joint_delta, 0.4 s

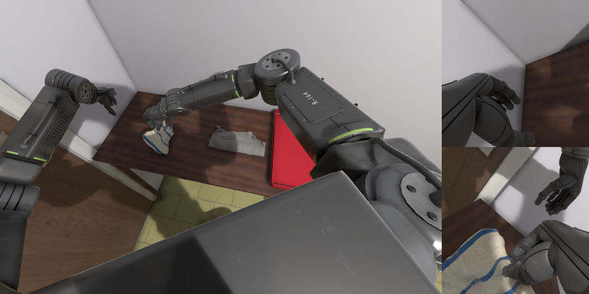R joints 83 14 -112 78 63 -19 30, 571 86 114, 11 16 -98, 55 81 20, 0, tips 13 30 105, 17 42 106, 3 42 106, -11 39 102, -23 39 92. L joints 59 32 -53 76 39 -69 34, 670 209 173, 0 0 -100, -100 0 0, 43, tips 13 -11 105, 18 -67 105, 3 -67 105, -10 -67 102, -23 -69 92. Torso joints 779. Base. Camera 118 -22 632, 47 -17 -86, -34 -94 0

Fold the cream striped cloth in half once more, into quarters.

R358647584617265508564500t503526488i499485493m501491495r500500500l500500500 L500500500501500500500500t500500500i500500500m500499500l500500500 B500500500
